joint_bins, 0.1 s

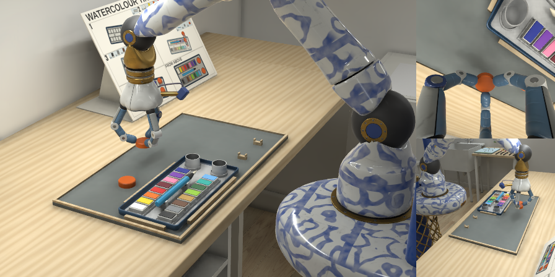R joints 2 38 2 87 -2 55 -91, 581 -13 55, 0 -1 -100, -1 100 -1, 30, tips 0 -24 132, 19 11 132, -19 11 132. Torso joints 527. Base. Camera -178 1164 716, 41 -81 -42, -89 -45 0

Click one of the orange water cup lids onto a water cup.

130 116 128 149 128 119 127 27 128 128 128 127 127 128 129 127 128 128 128 128 128
